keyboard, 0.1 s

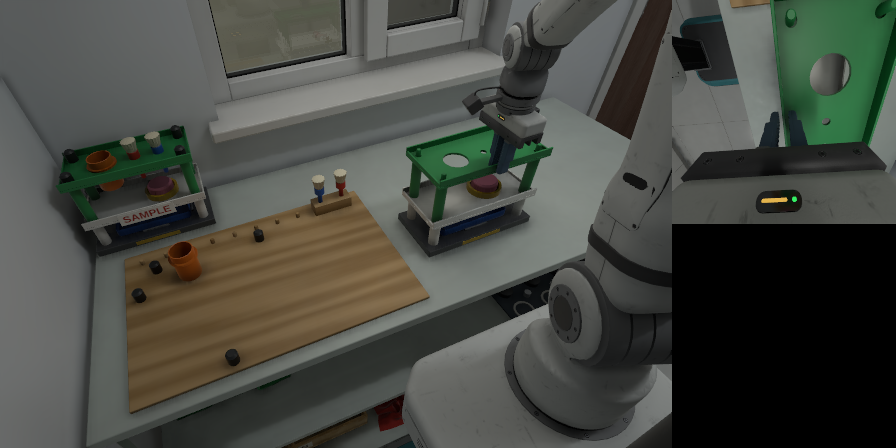R 292 470 646, 0 100 1, -37 -1 93, 13. Base. Camera 674, -3 69 72, 100 5 0

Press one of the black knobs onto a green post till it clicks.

-
